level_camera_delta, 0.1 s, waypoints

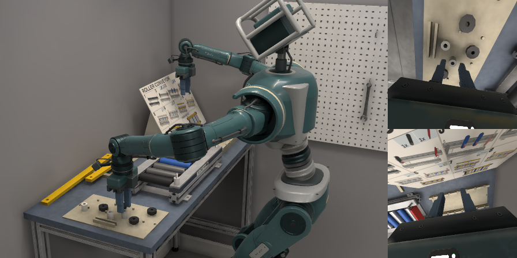R -33 566 2065, 0 100 1, 42 -1 91, 38. L -214 738 1306, 0 100 0, 41 0 91, 32. Base. Camera 1586, 0 34 94, 100 -1 0

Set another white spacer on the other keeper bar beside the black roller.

R500499500499499500500 L501516500500501500500 B500499500
